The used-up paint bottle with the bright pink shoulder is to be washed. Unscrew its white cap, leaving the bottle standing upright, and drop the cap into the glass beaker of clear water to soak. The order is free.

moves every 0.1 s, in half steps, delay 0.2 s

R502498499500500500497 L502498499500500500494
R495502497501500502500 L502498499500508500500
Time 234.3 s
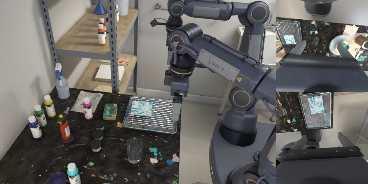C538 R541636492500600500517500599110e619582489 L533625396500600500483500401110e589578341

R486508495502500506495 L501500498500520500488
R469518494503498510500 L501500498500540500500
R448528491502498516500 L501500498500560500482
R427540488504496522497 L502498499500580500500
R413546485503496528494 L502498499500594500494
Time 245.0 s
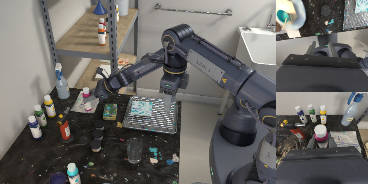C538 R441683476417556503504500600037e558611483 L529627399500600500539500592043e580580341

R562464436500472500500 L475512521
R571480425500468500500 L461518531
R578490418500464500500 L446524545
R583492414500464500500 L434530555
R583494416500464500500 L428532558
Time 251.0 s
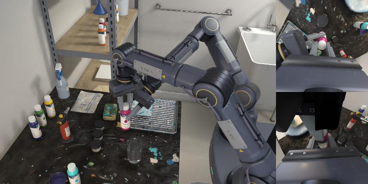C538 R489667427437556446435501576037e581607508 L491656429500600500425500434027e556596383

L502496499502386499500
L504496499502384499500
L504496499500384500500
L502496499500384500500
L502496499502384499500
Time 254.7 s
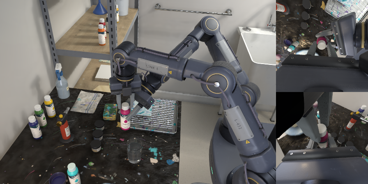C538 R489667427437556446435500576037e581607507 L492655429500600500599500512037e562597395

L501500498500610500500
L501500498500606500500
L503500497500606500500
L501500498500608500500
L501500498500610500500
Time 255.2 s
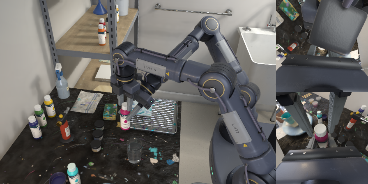C538 R489667427437556446435500576037e581607507 L491656429500600500567500426037e560596390

L501500498500596500500
L504498499500580500500
L502498499500552500500
L502498499500524500500
hold
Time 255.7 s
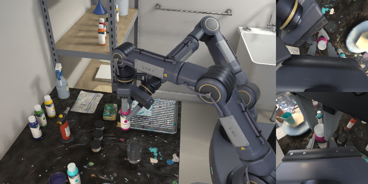C538 R489667427437556446435500576037e581607507 L492656429500600500487500401037e557596385

L503500497500500500480
hold
hold
hold
hold
hold
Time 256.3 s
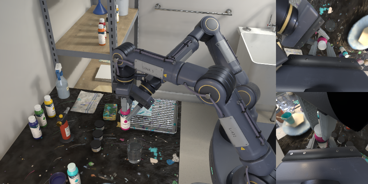C538 R489667427437556446435500576037e581607507 L492656429500600500484500401028e557596385

hold
L502498499500484500500
L502498499502460499500
L502498499502430501500e511500518
L502496499501406502500
L502496499500392500500
L502496499500390500500
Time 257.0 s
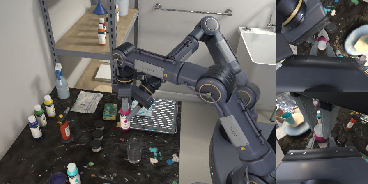C538 R489667427437556446435500576037e581607507 L492656429500600500520500402028e559596388

L501496498501384502500
L501494498501386502500
L502494499500386500500
L501494498500384500500
L502494499500384500500
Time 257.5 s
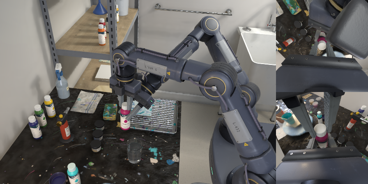C538 R489667427437555446435500576037e581607507 L492656429500600500593500463028e561597392

L503494497500386500500
L501494498500402500500
L504494499500424500500
L501498498500454500500
L501500498500480500500
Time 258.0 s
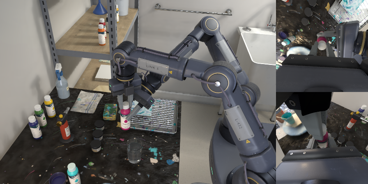C538 R489667427437556446435500576037e581607507 L491655429500600500584500554028e563598396

L501500498
hold
hold
L503492497
L503480497
R497500503500502500500 L501474496
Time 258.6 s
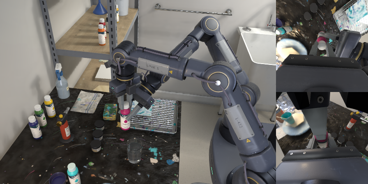C538 R489667427437556446435500576037e581607507 L491655429500600500576500566028e563598397

R488500511500506500500 L498478494
R474500526500512500500 L490486484
R457500542500520500500 L482490472
R439504559500528500500 L479504458
R424504574500534500500 L481522449
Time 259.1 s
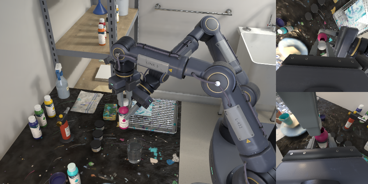C538 R485667431434556450440500580037e581605505 L490650427500600500576500565028e561598395

R420504581502536499500 L495544448
R417502586502538501500 L513562453e521482494
R416502588501540502500 L535572466
R416502590500540500500e456502450 L552574478
R418508588500540500500e452516459 L559574489
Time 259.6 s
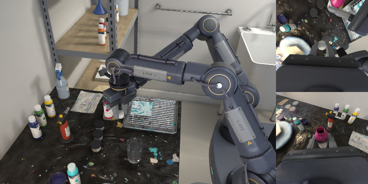C538 R465669451422556472467500594037e574600493 L489660416500600500576500565028e565594392

R421512585500538500500e449526462 L555572498
R434526571501532502500e447530462 L542572501
R443542560502526501500e446534460 L528574503
R462562543502518499500e447534454 L515566500
R477576523500510500500 L506552498
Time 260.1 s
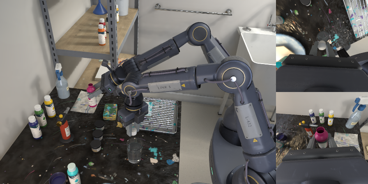C538 R447672470417556496495501600037e565605486 L500678414500600500576500565028e571592393

R488586511 L504536499
R493584506 L501524498
R495572505 L501512498
R498558507 L502504499
R501540504 L502500499
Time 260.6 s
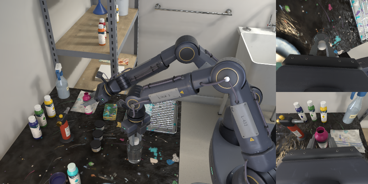C538 R440694477417556503503500600037e550615462 L502691414500600500576500565028e569595396

R502524501
hold
R502502501
hold
hold
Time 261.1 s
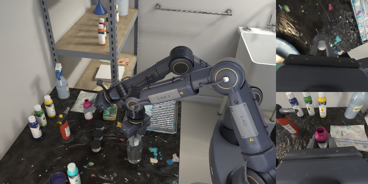C538 R439702477417556503504500600037e547619459 L502691414500600500576500565028e569595396

hold
R504500499500500500525 L502500499500500500517
hold
hold
hold
hold
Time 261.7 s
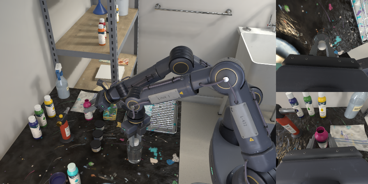C538 R440702478417556503504500600053e547619459 L502692414500600500576500565031e569595397

hold
R502496499500500500513 L501496498
R506492498 L501488498
R512484499 L505474497
R520470497 L511456495
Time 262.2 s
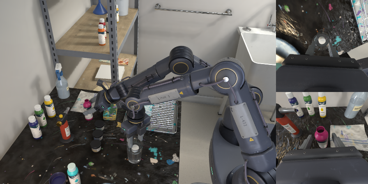C538 R440702478417556503504500600075e547619459 L502691414500600500576500565045e569594396

R529454499 L518438491
R536440497 L526422487
R544426495 L530414482
R548418496 L530420482
R547422496 L527436485
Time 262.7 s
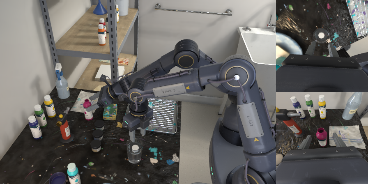C538 R446691477417556503504500600075e555607460 L506677412500600500576500565045e577587390

R541430498 L520454489
R532446498 L513474493
R522462498 L505488497
R514476498
hold
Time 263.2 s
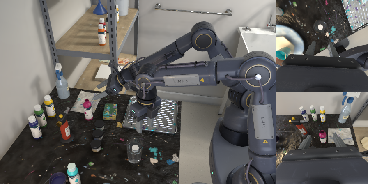C538 R456674477417556503504500600075e569595468 L511664409500600500576500565045e582583385

R503496497
hold
hold
hold
hold
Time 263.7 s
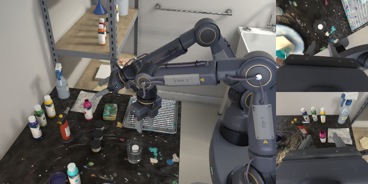C538 R457672477417556503504500600075e570594470 L511664409500600500576500565045e582583385

hold
hold
hold
hold
hold
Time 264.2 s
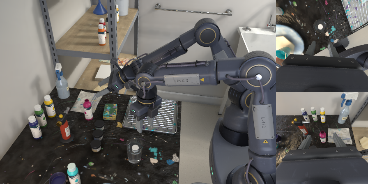C538 R457672477417556503504500600075e570594470 L511664409500600500576500565045e582583385

hold
hold
hold
hold
hold
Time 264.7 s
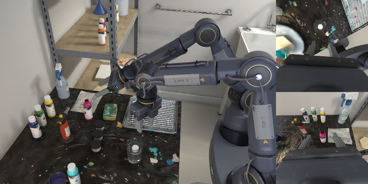C538 R457672477417556503504500600075e570594470 L511664409500600500576500565045e582583385

hold
hold
hold
hold
hold
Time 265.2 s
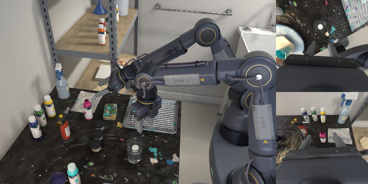C538 R457672477417556503504500600075e570594470 L511664409500600500576500565045e582583385

done
